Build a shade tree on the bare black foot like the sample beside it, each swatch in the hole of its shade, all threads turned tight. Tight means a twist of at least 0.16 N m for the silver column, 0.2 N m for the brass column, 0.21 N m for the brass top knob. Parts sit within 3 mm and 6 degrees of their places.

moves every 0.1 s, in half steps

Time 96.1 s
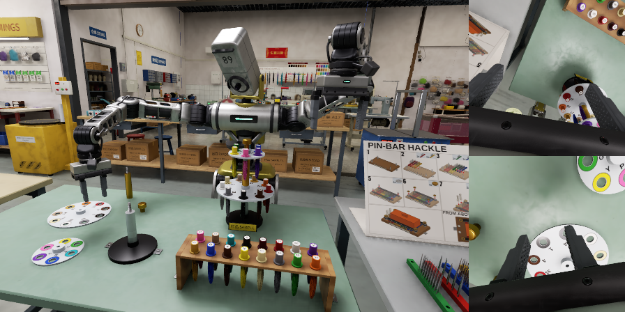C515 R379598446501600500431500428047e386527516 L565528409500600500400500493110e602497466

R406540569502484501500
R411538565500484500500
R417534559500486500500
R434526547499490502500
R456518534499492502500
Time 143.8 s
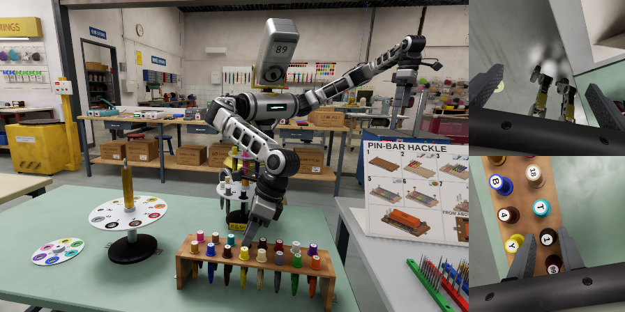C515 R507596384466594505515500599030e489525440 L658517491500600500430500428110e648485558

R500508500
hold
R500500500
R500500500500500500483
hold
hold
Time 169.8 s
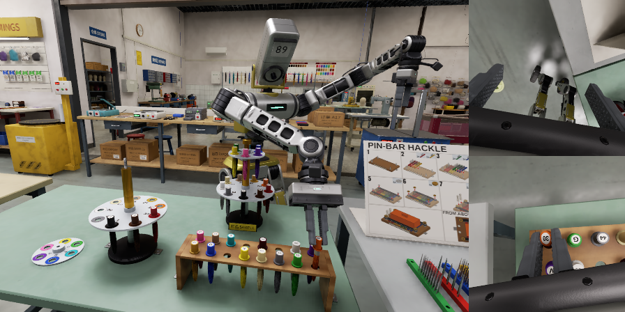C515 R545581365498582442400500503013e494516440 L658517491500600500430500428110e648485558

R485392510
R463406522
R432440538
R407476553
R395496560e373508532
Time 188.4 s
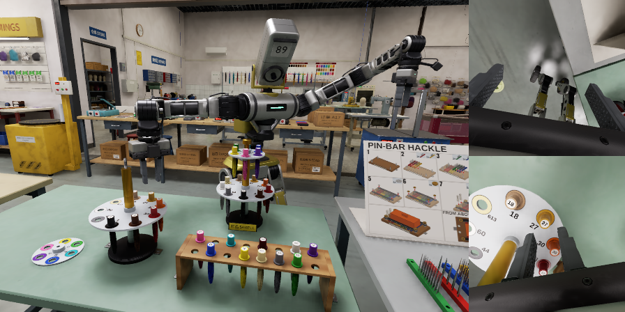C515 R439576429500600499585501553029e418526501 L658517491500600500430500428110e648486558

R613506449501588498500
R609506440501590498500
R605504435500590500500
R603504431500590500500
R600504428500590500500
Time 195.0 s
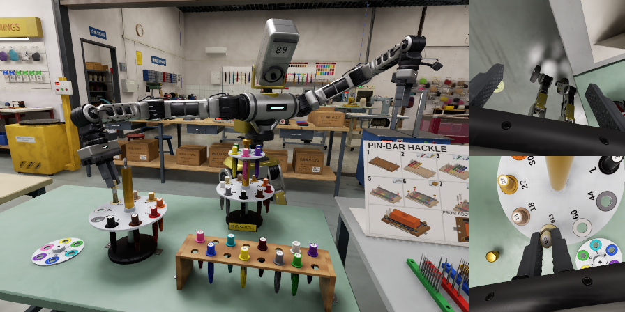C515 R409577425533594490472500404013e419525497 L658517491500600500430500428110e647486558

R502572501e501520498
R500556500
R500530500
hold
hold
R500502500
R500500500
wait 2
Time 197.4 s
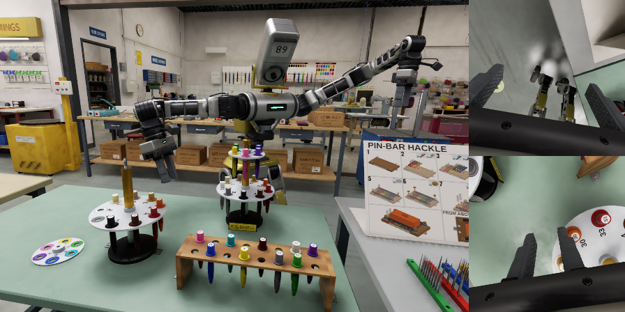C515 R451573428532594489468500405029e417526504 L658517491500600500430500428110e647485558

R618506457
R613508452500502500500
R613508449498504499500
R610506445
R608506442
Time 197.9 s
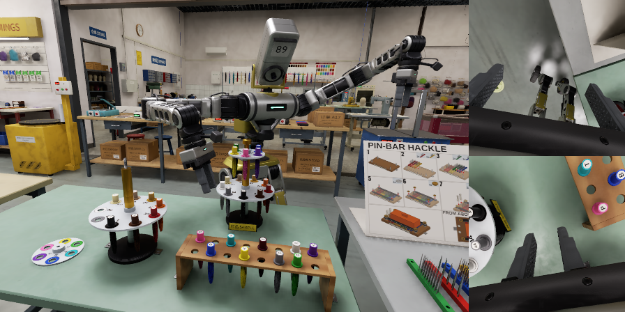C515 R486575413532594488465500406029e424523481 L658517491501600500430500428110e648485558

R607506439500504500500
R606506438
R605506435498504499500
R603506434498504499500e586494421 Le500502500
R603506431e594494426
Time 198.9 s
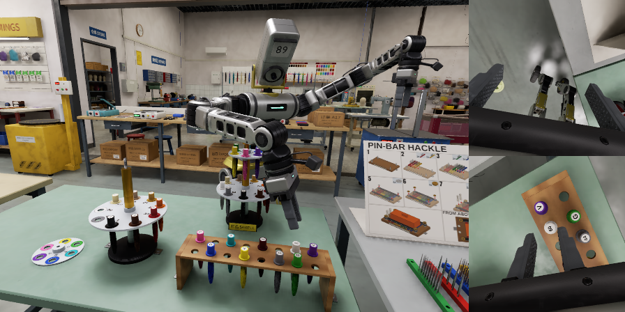C515 R538583380531594487460501408029e473524442 L659517491500600500430500428110e647486558

R512560488
R500556496
R498550499
R498544499
R500528500
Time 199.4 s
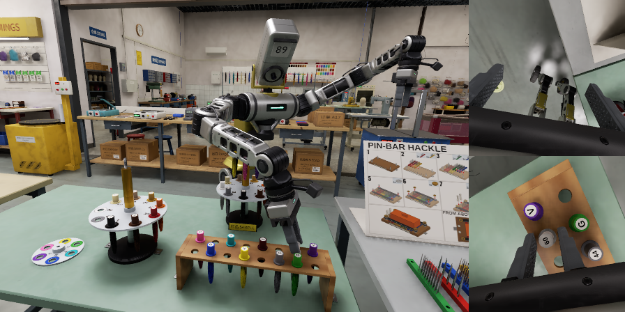C515 R538597379531594487460501408029e477530441 L658517491500600500430500428110e647486558

hold
R500500500
hold
R498500499500500500483
hold
R500500500
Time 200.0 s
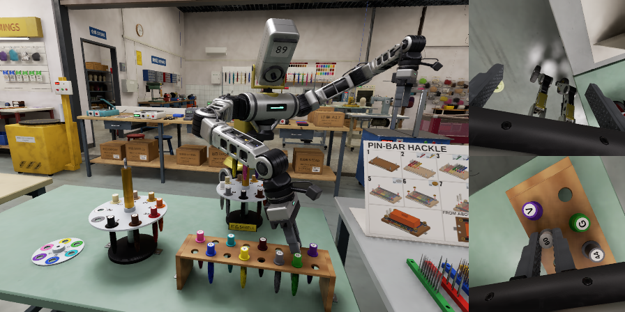C515 R538597379532594487460500408016e477531442 L658517491500600500430500428110e647486558

hold
R500498500
R500478500
R500450500
R500416500
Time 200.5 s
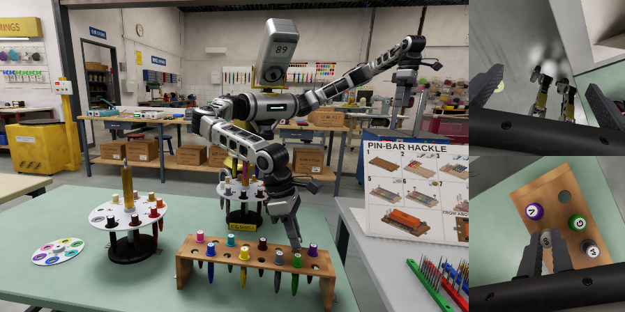C515 R538592379532594486460500408013e476529442 L658517491500600500430500428110e647486558

R499392502
R485388502
R465398504
R430430507
R399464509500500500500
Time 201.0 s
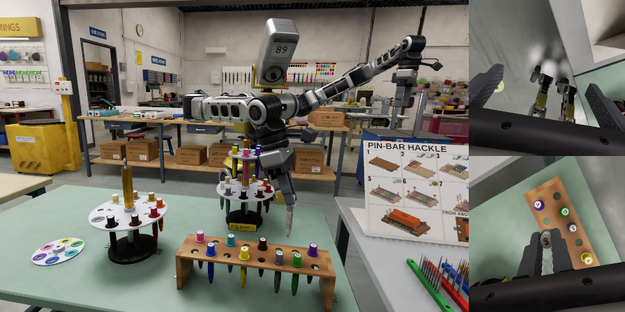C515 R530565380531594486460500409013e468518444 L659517491500600500430500428110e647486558

R381484512
R378490515
R380492516
R380492516
R378492515
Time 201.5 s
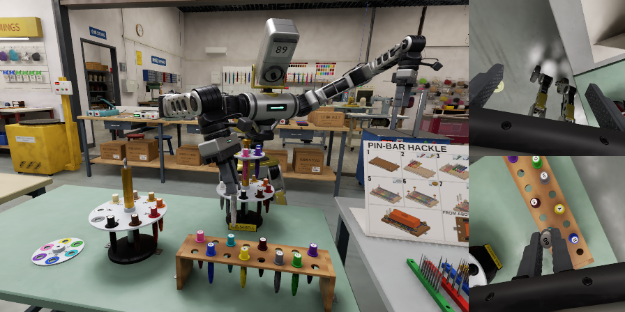C515 R497562384532594486460500409013e446520455 L658517491500600500430500428110e648486558

R379490518
R379490518
R380492520
R380492520
R380492523
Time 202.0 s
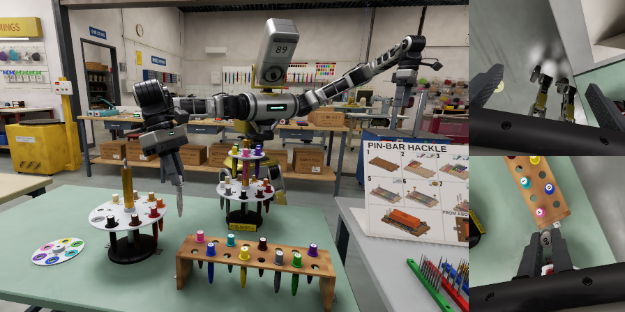C515 R463559389532594486460500408013e434521467 L658517491500600500430500428110e648486558

R382492524
R381494526
R382498529
R382502531
R384510537
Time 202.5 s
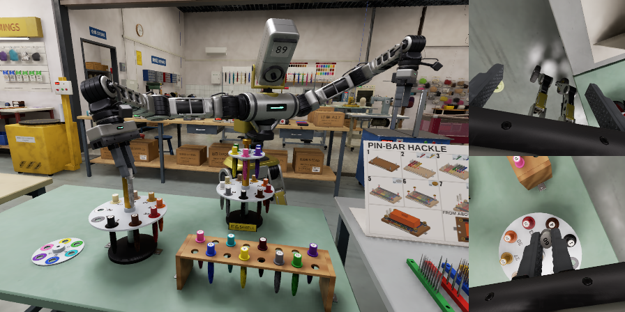C515 R430558397532594486460500408013e429522473 L658517491500600500430500428110e647486558

R387518544
R394522548
R403522551
R426518549e492510514 Le501500498
R453512539
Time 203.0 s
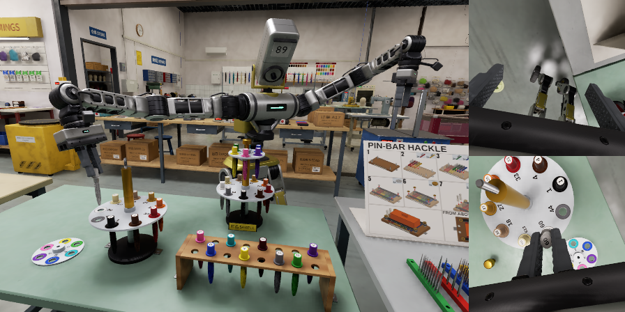C515 R403563411532594486460500409013e427523477 L658517491500600500430500428110e648486558

R477506523
hold
hold
hold
hold
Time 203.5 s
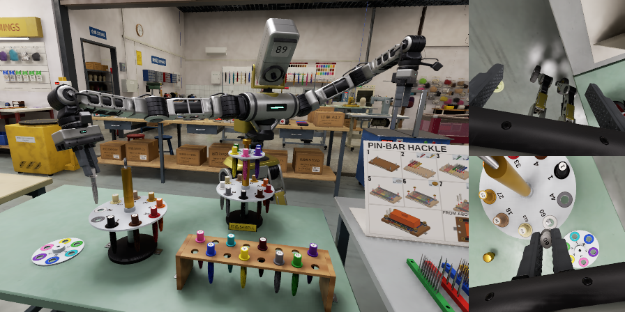C515 R400564414532594486460500409013e426523478 L658517491500600500430500428110e648486558

hold
R511512493
R522526487
R517540492
R508552498
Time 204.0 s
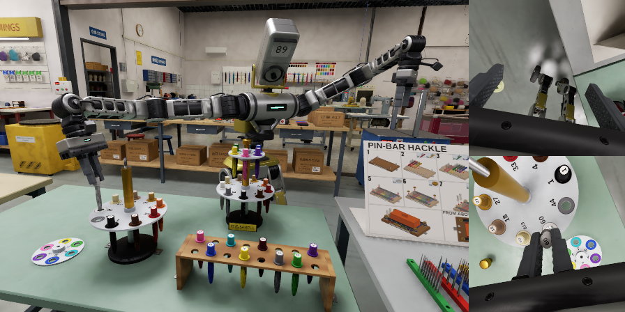C515 R404571412531594486460500409013e425524479 L658517491500600500430500428110e648486558

R503570499
R501582498
R500574500
R500554500
R500528500
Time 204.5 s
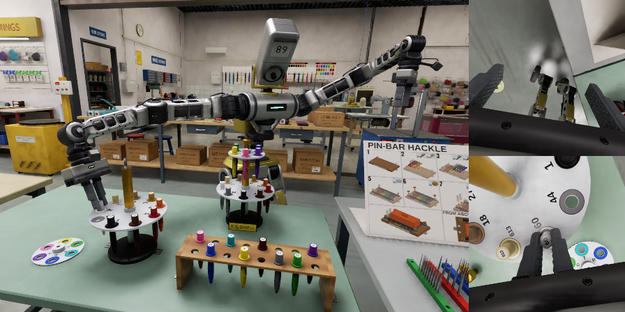C515 R404589412532594486460500408013e426526479 L658517491500600500430500428110e648486558

hold
hold
hold
R500500500500500500516
hold
hold
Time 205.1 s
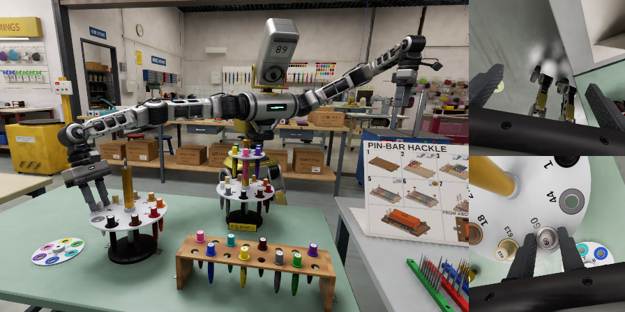C515 R404589412531594486460500409029e426526479 L658517491500600500430500428110e648486558

hold
R500486500
R500460500
R505432491
R519410476
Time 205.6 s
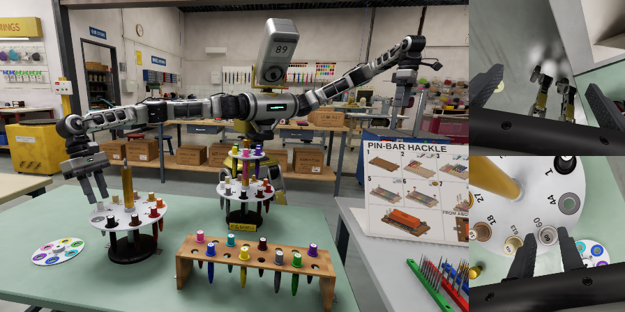C515 R404583412531594486459500409029e425525480 L658517491500600500430500428110e648486558

R538408460
R559418449
R575440445
R586468447
R593492451
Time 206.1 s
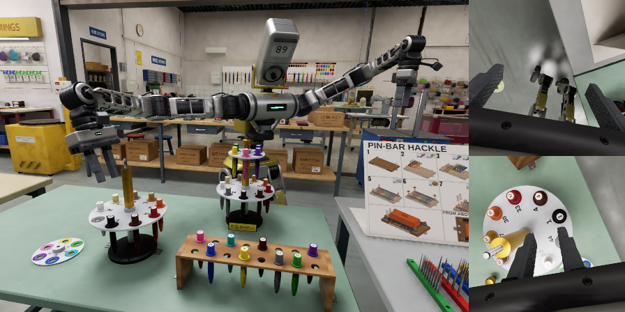C515 R421562398531594486460500409029e430522472 L658517491500600500430500428110e648486558

R603508455
R610516457
R614518459
R613518464
R612520465e525492471 Le500500500
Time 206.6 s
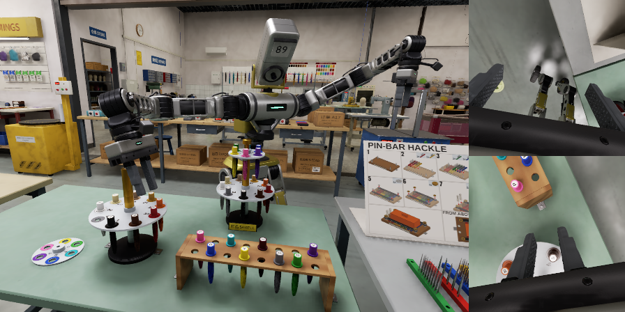C515 R451566386531594486460500409029e435522466 L658517491500600500430500428110e648486558

R613520468
R615516469
R615520472
R615518472
R614518474
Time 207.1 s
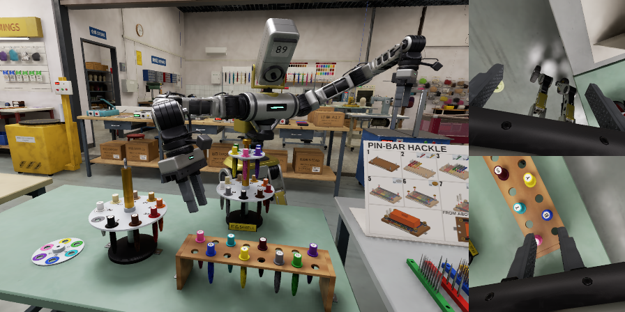C515 R483572378531594486460500409029e446520455 L658517491501600500430500428110e648486558

R613518475
R615518476
R617518477
R614522478
R606526480
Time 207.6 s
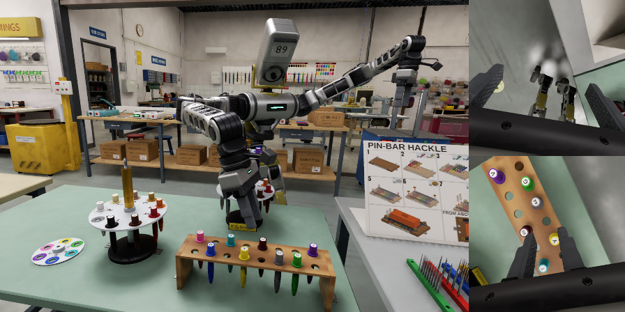C515 R514577371531594487460500408029e467521444 L658517491501600500430500428110e648486558

R582536484
R545552492
R515558495
R501554498
R500550500
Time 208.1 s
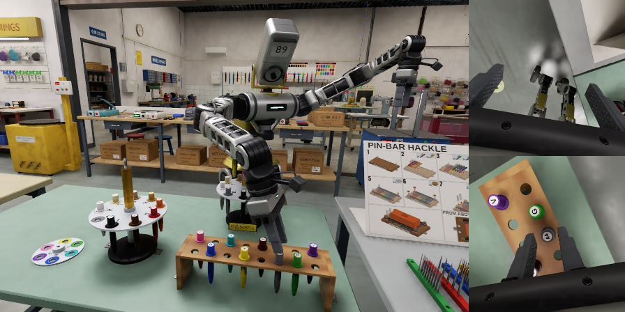C515 R526590369531594487460500409029e479527441 L658517491501600500430500428110e648486558

R500546500
R500534500
R500514500
R500502500
hold
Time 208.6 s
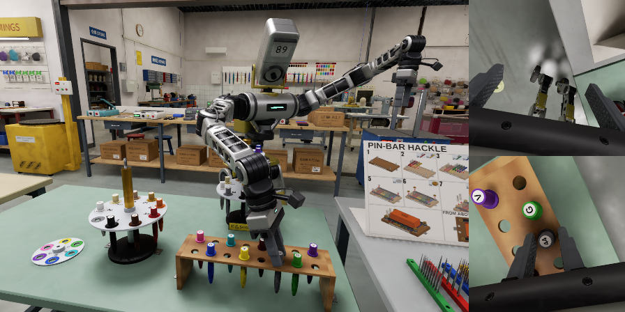C515 R526597369531594486460500409029e480531441 L658517491500600500430500428110e648486558

hold
R500500500500500500483
hold
hold
hold
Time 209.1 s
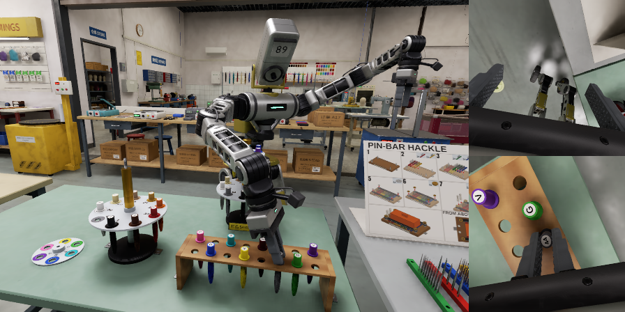C515 R526597369532594486460500409014e480531441 L658517491500600500430500428110e648486558

R500486500
R500462500
R500430500
R500404500e487448499
R492390502
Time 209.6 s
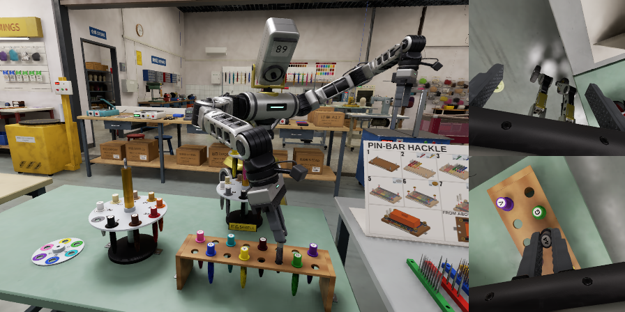C515 R526580369532594486460500409013e477524441 L658516491500600500430500428110e648485558

R480392506500502500500
R451416512500506500500
R417450522500508500500
R392476528500510500500
R386486529500510500500
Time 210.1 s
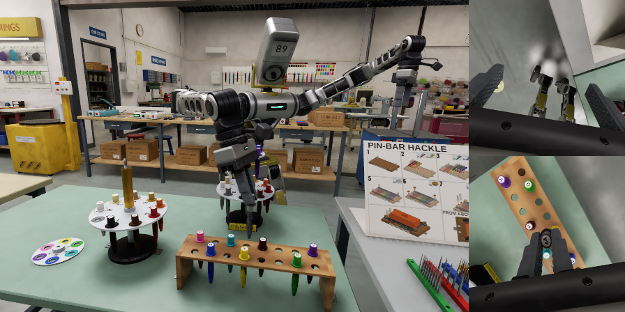C515 R506564374530594483453499412013e460516447 L658517491500600500430500428110e648485558

R386490529502510501500
R388490530502510501500
R386490529500510500500
R385490531500510500500
R385490531500510500500
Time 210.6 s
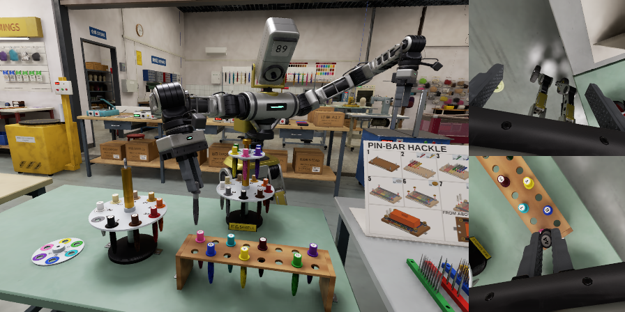C515 R474561383528594480445499417013e440518461 L658517491500600500430500428110e648485558

R386490529500512500500
R386490529502512501500
R385490528502510501500
R385492528500510500500
R385496531500510500500e477518533
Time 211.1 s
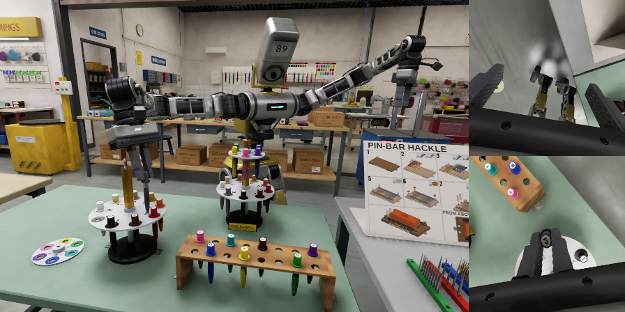C515 R442558391526594478436500423013e429522473 L658517491500600500430500428110e648485558

R385498531500510500500e486516527
R386502529500512500500e490512520
R392512528502512501500e494506510
R397524526502510501500
R415526521499508502500
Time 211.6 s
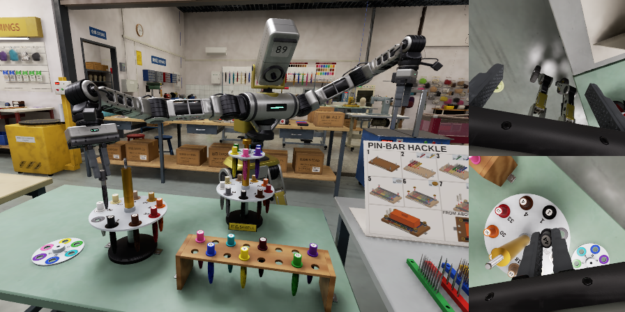C515 R413561399525594476429500430013e426525478 L658517491500600500430500428110e648486558

R437522515499506502500
R464516509
R487508502
hold
hold
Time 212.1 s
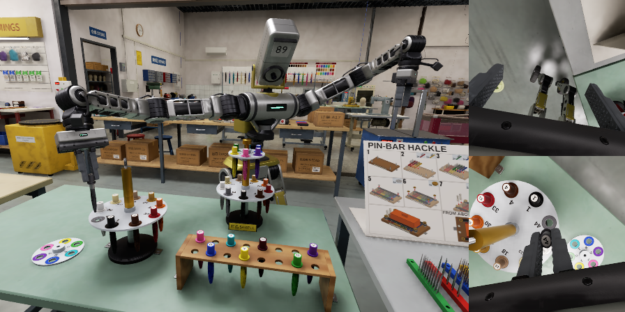C515 R406564401524594475428500431013e426525478 L658517491500600500430500428110e648486558

R511510490
R519524481
R516540486
R505554496
R500572500
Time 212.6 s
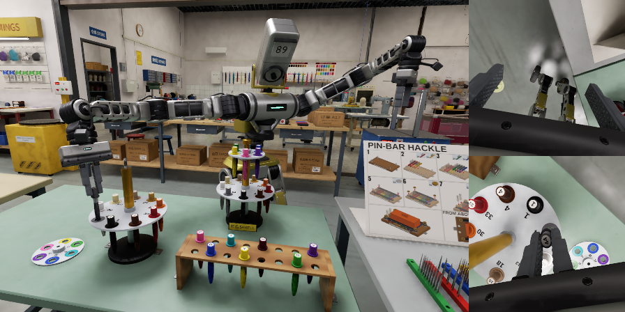C515 R409575398523594475428500431013e427525477 L658517491500600500430500428110e648486558

R501582498
R501572498
R498554499
R500528500
R500508500
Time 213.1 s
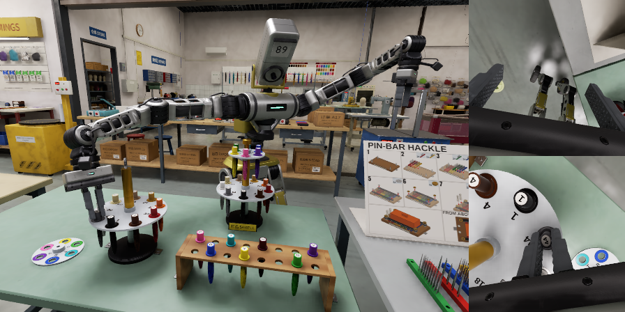C515 R409589398524594475428500431013e428525475 L658517491500600500430500428110e648486558

hold
hold
R500500500500500500516
hold
hold
hold
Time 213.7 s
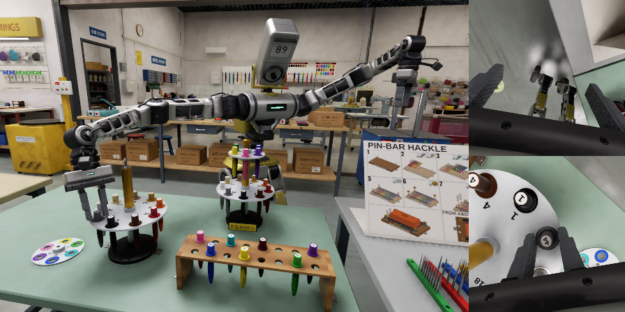C515 R409589398523594475428500431029e428525475 L658517491500600500430500428110e648486558

R500496500 L498496499
R500472500 L486474492500498500500
R500444500 L475450483
R503420499 L470442480500496500500e464460471
R510404499502500501500 L473448483e462460474
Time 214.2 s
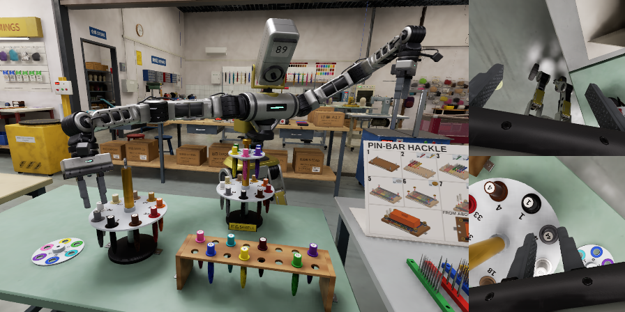C515 R409581398523594475428500431029e427525477 L655509488500600500431500428110e643480553

R532414494503496502500 L485468491500498500500e477478484
R559434487504494505500
R588452479508490507500
R604464475509488508500 L500500500
R612470474510488511500
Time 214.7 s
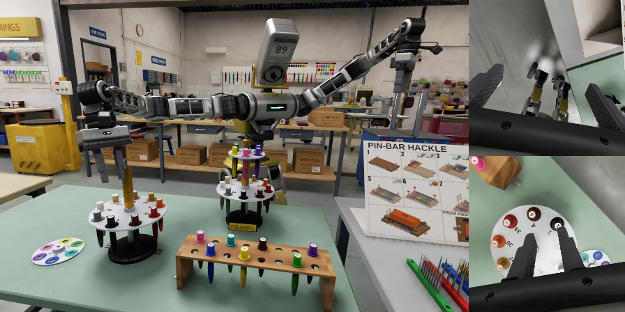C515 R427561394520596481433500426029e429522473 L652504487500600500432500426110e640478551

R613472475508488510500
R613472475508486510500
R612472474508486510500e547472449
R612472474508488510500e555468444
R612470474508488510500e563466450
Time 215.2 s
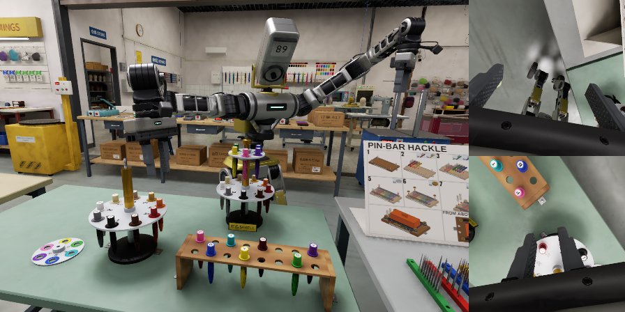C515 R458553387512599491442500419029e440516460 L652504486500600500432500426110e640477552

R612472474508488510500
R610470473505488510500
R609472475505488510500
R602474478506488509500
R583480483505490508500
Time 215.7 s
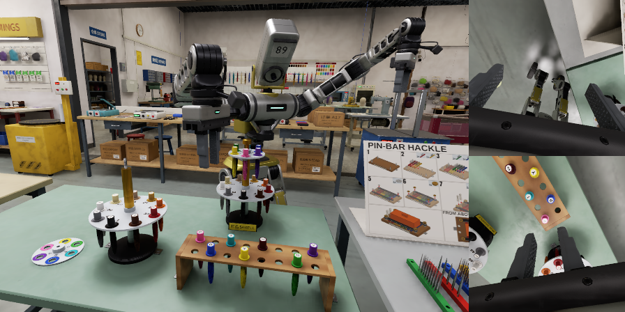C515 R488545380503600499452500412029e464508447 L652504486500600500432500426110e640478551

R557486488503494507500
R527494493501496503500
R508498498 L500500500
hold
hold
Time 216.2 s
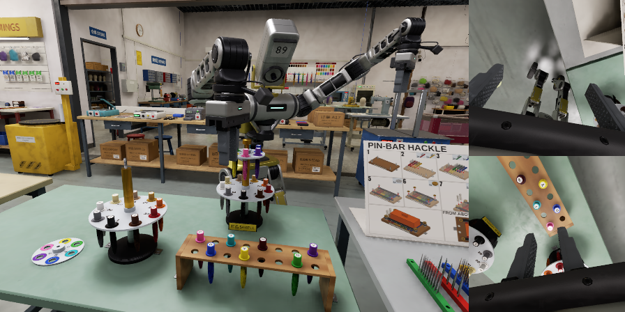C515 R496543378500600500455500411029e473506444 L652504486500600500432500426110e640478551

R500502500 L500502500
R500510500 L500508500
R498522499e498520499 L500522500e502520501
R498536499e500536500 L500538500e500536500
R500548500e497546501 L500550500e502546501
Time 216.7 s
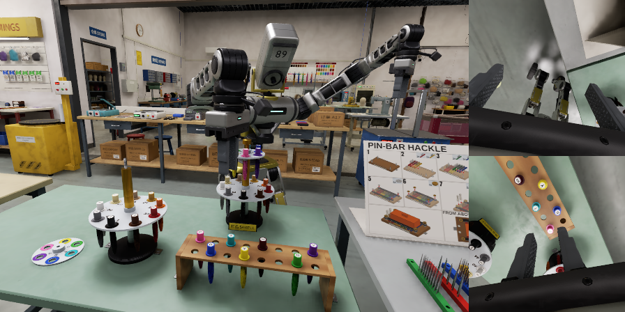C515 R496549378500600500455500411029e473510444 L652510486500600500432500426110e640482552

R500550500e497546501 L500548500e503546502
R500546500e498544499 L500544500e502544501
R500540500e500540500 L500540500e500540500
R500538500e500540500 L500540500e500540500
R500538500e500540500 L500540500e500540500
